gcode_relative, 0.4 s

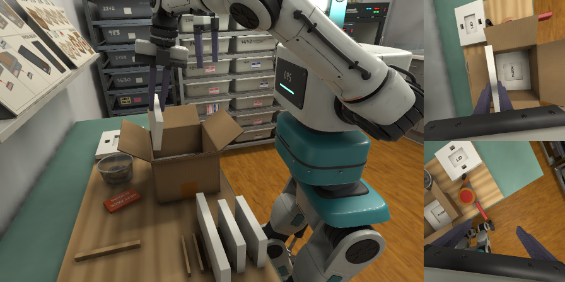R 329 -390 328, 0 0 -100, -50 -87 0, 128. L 503 -37 271, 22 -2 -98, -96 -18 -21, 18. Base. Camera 401 632 488, -7 -89 -45, -100 9 -3

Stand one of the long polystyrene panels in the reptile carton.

T2 G91 G1 X0.0 Y1.6 Z-32.6 A-0.4 B0.1 C0.0 S12.1
